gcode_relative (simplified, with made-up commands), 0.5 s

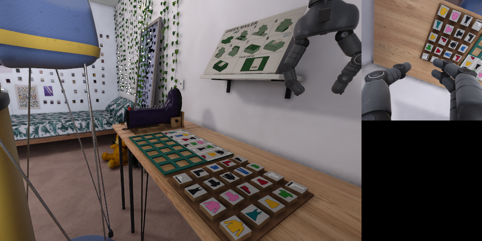R 508 -641 1083, 8 -9 -99, -10 99 -10, 51, tips 0 -38 177, 15 36 178, -15 36 178. Camera -17 -719 1083, 66 71 -23, 74 -68 4

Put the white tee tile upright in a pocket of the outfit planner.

G91 G1 X-28.9 Y-22.6 Z-20.4 A0.8 B0.5 C3.8 S51.4
